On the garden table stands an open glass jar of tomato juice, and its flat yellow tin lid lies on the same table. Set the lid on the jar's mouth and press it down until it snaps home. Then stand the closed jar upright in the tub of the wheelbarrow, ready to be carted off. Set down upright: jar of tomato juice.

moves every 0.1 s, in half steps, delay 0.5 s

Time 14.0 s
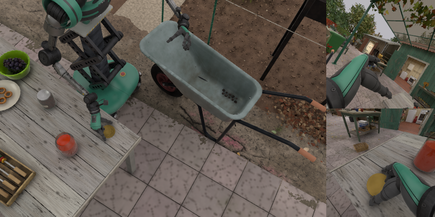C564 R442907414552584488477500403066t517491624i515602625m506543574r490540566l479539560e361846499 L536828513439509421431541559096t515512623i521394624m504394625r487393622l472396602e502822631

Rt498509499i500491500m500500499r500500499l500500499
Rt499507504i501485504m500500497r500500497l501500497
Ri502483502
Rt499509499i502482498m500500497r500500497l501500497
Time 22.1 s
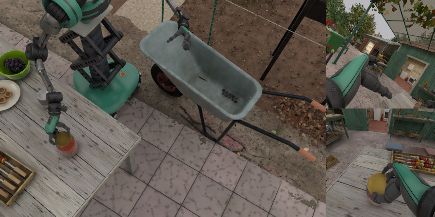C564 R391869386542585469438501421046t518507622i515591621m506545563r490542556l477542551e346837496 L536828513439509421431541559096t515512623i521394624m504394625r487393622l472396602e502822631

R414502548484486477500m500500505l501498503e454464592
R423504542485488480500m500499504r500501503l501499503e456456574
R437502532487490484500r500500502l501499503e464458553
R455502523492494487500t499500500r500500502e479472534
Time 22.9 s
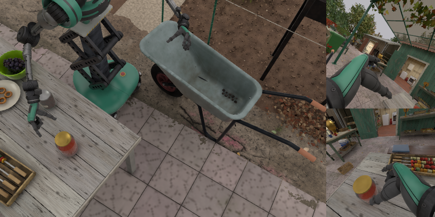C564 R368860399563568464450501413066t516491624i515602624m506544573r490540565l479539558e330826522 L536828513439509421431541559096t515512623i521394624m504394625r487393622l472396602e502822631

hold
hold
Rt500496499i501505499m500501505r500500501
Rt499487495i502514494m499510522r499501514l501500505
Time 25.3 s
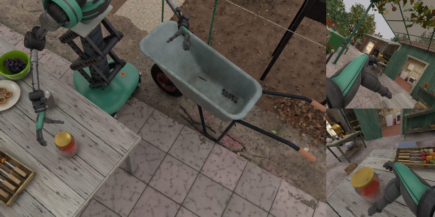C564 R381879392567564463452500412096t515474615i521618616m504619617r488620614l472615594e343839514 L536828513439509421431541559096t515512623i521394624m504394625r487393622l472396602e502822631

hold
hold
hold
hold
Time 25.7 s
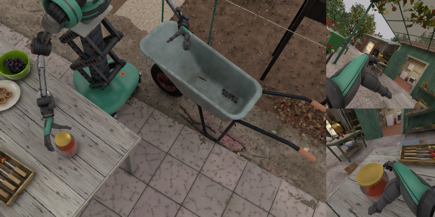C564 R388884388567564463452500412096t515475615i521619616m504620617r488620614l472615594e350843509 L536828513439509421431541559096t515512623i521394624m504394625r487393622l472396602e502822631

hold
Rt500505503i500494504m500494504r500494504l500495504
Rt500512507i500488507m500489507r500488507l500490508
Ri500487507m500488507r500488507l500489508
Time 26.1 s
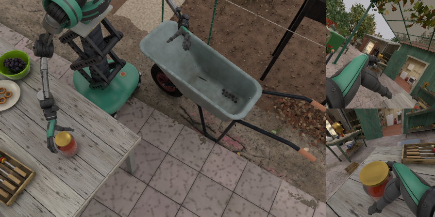C564 R390884387567564463452500412096t515475615i521619616m504620617r488620614l472615594e351844509 L536828513439509421431541559096t515512623i521394624m504394625r487393622l472396602e502822631

Rt500508504i500488505m500488504r500488504l500490506
Rt500508503i500501500m500488502r500489502l500490505
Rt500511502i500502499m500489500r500489501
Rt500511501m500500501r500495500l500498501
Rt500504501i500495502m500497501r500499500l500503499
Rt501521503i500485504m500490501
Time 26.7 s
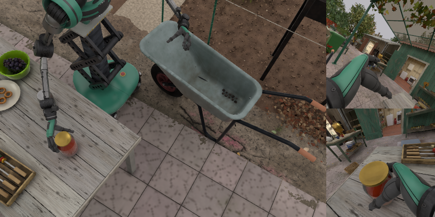C564 R390884387567564463452500412096t515486622i521608623m504606625r488607621l472603603e351844509 L536828513439509421431541559096t515512623i521394624m504394625r487393622l472396602e502822631

Rt502541501i499476505m500482500r500496501
Rt502547499i499474505m500481500r500494501
Rt502550498i499474505m500479499r500491501l500499500
Ri500473505l500498501
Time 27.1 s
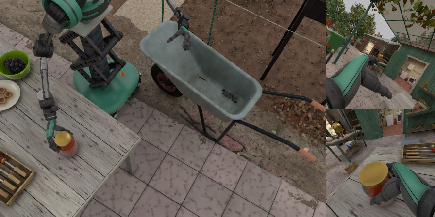C564 R390885387567564463452500412096t515493624i521609622m504604625r488600621l472597606e351844509 L536828513439509421431541559096t515512623i521394624m504394625r487393622l472396602e502822631

Rl500498501
Ri500473505m501480500
R502494497
R502480497
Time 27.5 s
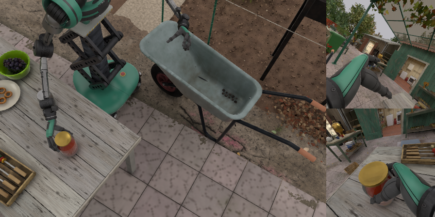C564 R390884387567564463452500412094t515495625i521606624m504602625r488599622l472600605e351844509 L536828513439509422431541559096t515512623i521394624m504394625r487393622l472396602e502822631

R497466501
R485454507
R475454515
R471460517t507551499i500475505
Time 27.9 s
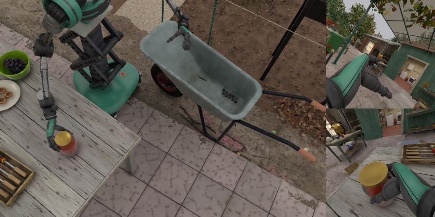C564 R390884388567564463452500412094t515494625i521605624m504601625r487598622l472597606e351844509 L536828513439509421431541559096t515512623i521394624m504394625r487393622l472396602e502822631

R478472514
hold
hold
R500494500
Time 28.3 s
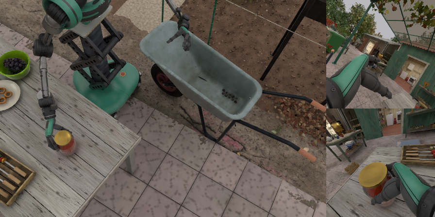C564 R388879388567565464452500412094t512494624i521605624m503601625r487598622l472597606e348842511 L536828512439509422431541559096t515512623i521394624m504394625r487393622l472396602e502822631

R499492502t508552499i499475505m501482500
R502492508498498499500
R509492516500492500500
R520492528500486500500e472478505
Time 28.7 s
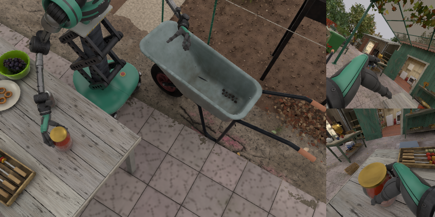C564 R384876390567565464452500412095t512493624i521605624m503601625r487597622l472597606e346841513 L536828512439509422431541559096t515512623i521394624m504394625r487393622l472396602e502822631

R529492535498482499500t508552499i499475505e465472505
R537494545500476500500
R542492551500470500500
R547492555500468500500
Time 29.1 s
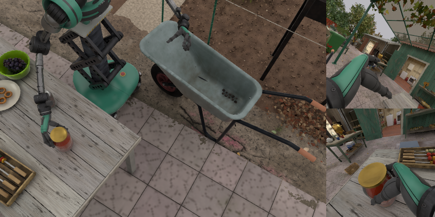C564 R385876391568564464453500412095t513493624i521606624m503600626r487597622l472597606e345840513 L536828512439509422431541559096t515512623i521394624m504394625r487393622l472396602e502822631

R549492556500468500500
R548492557501468498500
R548492557499468497500
R551494557500468500500e482474488
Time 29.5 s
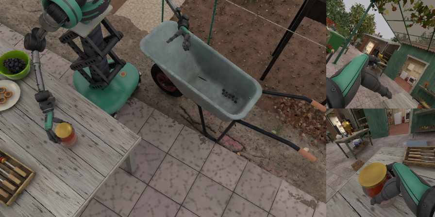C564 R392876399572565475467500405095t514493624i520605624m502600626r487597622l472597606e336833514 L536828512439509422431541559096t515512623i521394624m504394625r487393622l472396602e502822631

R551494557500468500500e496492495
R551494557501466498500
R549492556501466498500
R547496555501468498500
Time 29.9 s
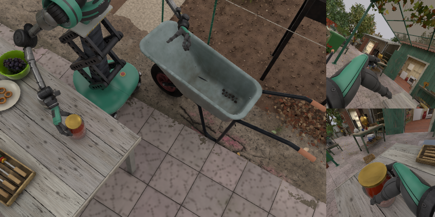C564 R403876412576564493490500400095t514493624i520605624m502600626r487596622l472597606e328823511 L536828512439509422431541559096t515512623i521394624m504394625r487393622l472396602e502822631

R544498549499472497500
R529508535502480494500
R509520516505490489500
R495526504505496489500t505552498i499477504m503483499
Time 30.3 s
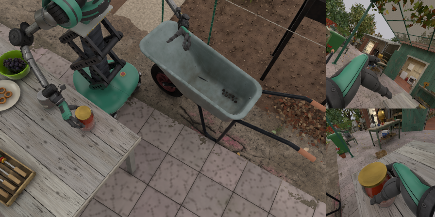C564 R414876424576564511515500401095t514493624i520605624m502600626r487596622l472597606e328822510 L536828512439509421431541559096t515512623i521394624m504394625r487393622l472396602e502822631

R494522501
R497516501
R497514501
R497508501m502481499r501492501
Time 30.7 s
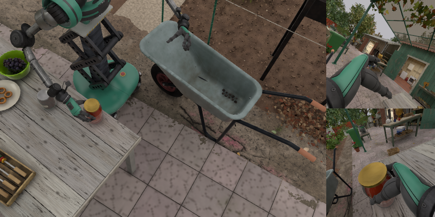C564 R422878434574562525532500405095t515493624i520605624m502600626r487596622l472597606e331827510 L536828512439509421431541559096t515512623i521394624m504394625r487393622l472396602e502822631

hold
R497504501t502551498
hold
hold
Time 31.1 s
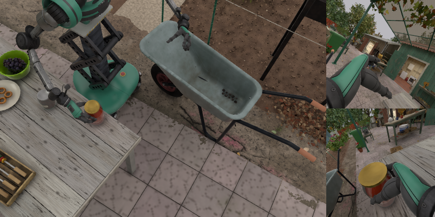C564 R422884434576559527533500406094t516494625i520605624m503601626r487597622l472597606e335831512 L536828512439509421431541559096t515512623i521394624m504394625r487393622l472396602e502822631

Rt499551498i499478505 Lt500501500i500498500
Lt500507497i500492496m500495498r500498499
Lt498514492i500486492m500487492r500491495l500495497
Rt497552498r500494500 Lt500520488i500481487m500484489r500488492l499491494
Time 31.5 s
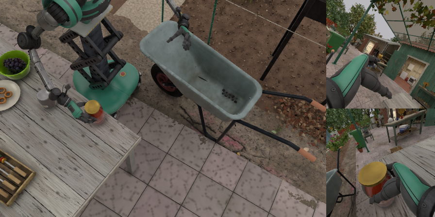C564 R422884434576559527533500406094t517494625i520605624m503600625r487596622l472597606e335831512 L536828513439509421431541559096t515512623i521394624m504394625r487393622l472396602e502822631

Lt500517487i500481485m500485488r500480486l498484486
Lt500510491i500489490r500486489l498484485
Lt500504495i500494494m500492494r500491492
Rt496552498i500477505m502483500r501494501 Lt500502498r500496496l499494493
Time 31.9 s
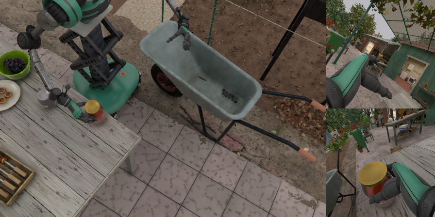C564 R422884434576559527533500406095t518493625i520606624m504600625r487596622l472597606e335831512 L536828513439509421431541559096t515516622i521392623m504391624r487392621l472395602e502822631

Ll499497497
R497508498t497526502i499488503m501491500r500497500 Lt500495505i500506505m500505505r500506505l502505505
Rt501501500i499500500m499500500r499500500 Lt500489509i500506505m500511509r500510509l501505505
R494506498t501500501i499501500m499502500r499501500l500501500 Li500506505m500506505r500507506l501503503
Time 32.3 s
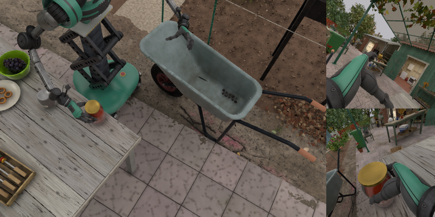C564 R422884434576559527533500406095t517493625i520606624m504600625r487596622l472597606e335831512 L536828513439509421431541559096t514535608i521372609m504374611r487372607l470379588e502822631

R494504498t501501501i499503499m499503500r500503500l500502499 Lt500497501i500506504m500505503r500505504l501501502
Rt500500501i499504498m500504500r500503500l500502499 Lt501501499i500505503m500502501
R500498500t501499500i499504498m500503500r500504500l500503498 Lt500501499i500503503l501502502
Rt500491496i500508495m500510497r500513497l499512493 Lt500499500i500501501m500501501l501503503
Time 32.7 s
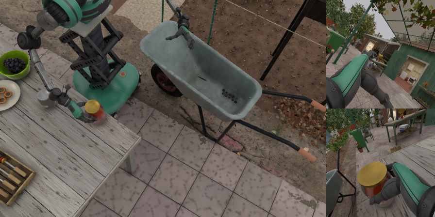C564 R422884434577558527533500406096t516491624i522606624m505599626r488595622l472597606e335831512 L536828513439509421431541559096t515534610i521374610m504373612r487373608l471379588e502822631

R502496501t499485492i501514491m500515493r501515495l500516490 Lt500498502
R494488498t498485490m500514492r500517492 Lt500499501i500502501m500501501
R480474494t498493495i501508494r500511494 Lt501495503i500504502m500503501
R468460490i500501499l500504496 Lt500499500i500499500m501500500
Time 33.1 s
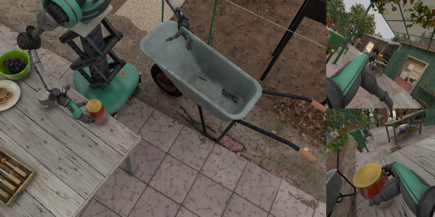C564 R421884434576559527533500406096t517488623i520608623m504603626r487598622l472598606e335831512 L536828512439509422431541559096t515528614i521381615m504380617r487380613l471381590e502822631

R462452488i500498501l499504496 Li500498499m500499499
R460444487t500501500e474468502 L489500498i500498499
R457438485 L471502490504502501500
R456430482501500498500 L448504481510502500500
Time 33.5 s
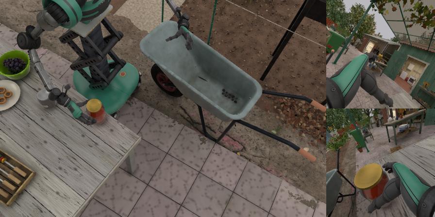C564 R420882433576559527533501405096t515473615i521620616m504618619r487616616l472612597e333829512 L536828513439509421431541559096t515526615i521382616m504381618r487380614l472384593e502822631

R455422481e489488512 L428502474513504499500
R453422473e498498503 L414502470514504500500
R453428455e507508483 L407500465514506500500
R458442434500502500500e510506458 L405498459514506500500
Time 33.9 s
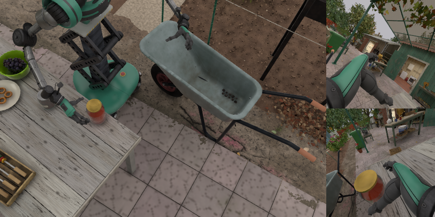C564 R412872431576559527533501405096t515475615i521619616m504619617r487619614l472613596e328823513 L535828512439509422431541559096t515525615i521381616m504381617r487380614l472384593e502822632

R462462413e511500435 L406496453516506499500
R468474402e513492417 L409492449517506500500
R470476399498502499500e519488413 L410488448517506500500
R469474401e522482415 L412484444517506500500
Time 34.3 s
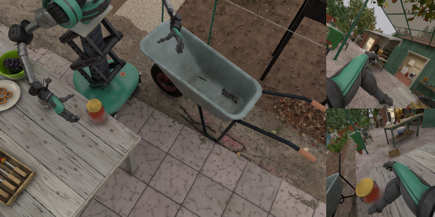C564 R402856426576559527532501405096t515475615i521619616m504619617r487620614l472613596e327822512 L519829507436517425432535565096t515525615i521381616m504380617r487380614l472384593e502820634

R465468406e522474418 L416480442516506499500
R462456413500504500500 L420478440516506499500
R457442424 L421476438517506500500
R453428441 L423472435518506498500
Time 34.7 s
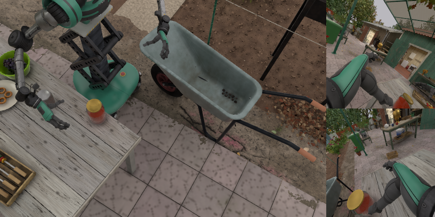C564 R394848407577559526532501405096t515475615i521619616m504619617r487620614l472613596e330821496 L499828497433525430435527571096t515525615i521381616m504380617r487380614l472384593e508814629

R452418457499502502500 L427470433518506498500e507418398
R450412473499504502500 L431466431517504500500
R450408488 L432462429516504499500
R452404496500502500500e493458485 L438462431514506497500
